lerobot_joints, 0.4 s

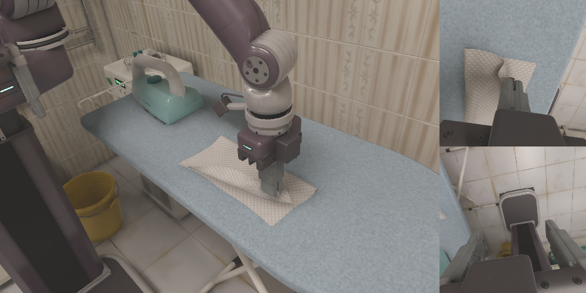R joints -37 22 -2 116 0 43 37, 347 27 1134, 0 0 -100, 0 -100 0, 94. L joints 16 61 13 66 0 41 -17, 541 327 931, 0 0 -100, -2 -100 0, 2. Torso joints 822. Camera 830 1 1336, -64 50 -59, 68 73 -11
{"right_j1.pos": -36.7, "right_j2.pos": 22.3, "right_j3.pos": -1.8, "right_j4.pos": 116.0, "right_j5.pos": -0.1, "right_j6.pos": 43.5, "right_j7.pos": 36.7, "right_grip.pos": 100, "left_j1.pos": 15.9, "left_j2.pos": 60.5, "left_j3.pos": 12.6, "left_j4.pos": 66.3, "left_j5.pos": 0.1, "left_j6.pos": 40.7, "left_j7.pos": -17.2, "left_grip.pos": 2, "t1.pos": 822.4}

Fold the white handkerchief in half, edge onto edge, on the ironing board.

{"right_j1.pos": -36.7, "right_j2.pos": 22.4, "right_j3.pos": -1.8, "right_j4.pos": 116.0, "right_j5.pos": -0.1, "right_j6.pos": 43.5, "right_j7.pos": 36.7, "right_grip.pos": 100, "left_j1.pos": 13.4, "left_j2.pos": 63.8, "left_j3.pos": 12.0, "left_j4.pos": 63.4, "left_j5.pos": 0.6, "left_j6.pos": 40.6, "left_j7.pos": -15.0, "left_grip.pos": 5, "t1.pos": 822.3}
